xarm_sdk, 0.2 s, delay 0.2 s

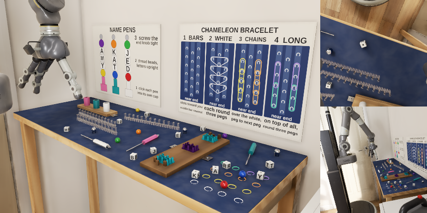R 399 118 139, 0 0 -100, -16 99 0, 152, tips 0 -93 176, 30 125 157, 0 90 178, -30 125 157. Base. Camera -156 -706 336, 78 57 -26, 59 -81 0
arm.set_servo_cartesian([399.0, 118.0, 139.5, -179.9, 0.0, -170.7])
arm.set_gripper_position(850)
arm.move_thumb(0.0, -92.6, 175.9)
arm.move_index(30.3, 124.6, 156.9)
arm.move_middle(0.0, 90.2, 178.2)
arm.move_ring(-30.3, 124.6, 156.9)
base.move(0.0, 0.0, 0.0)

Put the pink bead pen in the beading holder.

arm.set_servo_cartesian([401.6, 122.6, 137.0, -179.8, 0.6, -167.7])
arm.move_thumb(0.0, -92.3, 176.1)
arm.move_index(30.3, 124.5, 156.9)
arm.move_middle(0.0, 90.1, 178.2)
arm.move_ring(-30.3, 124.5, 156.9)
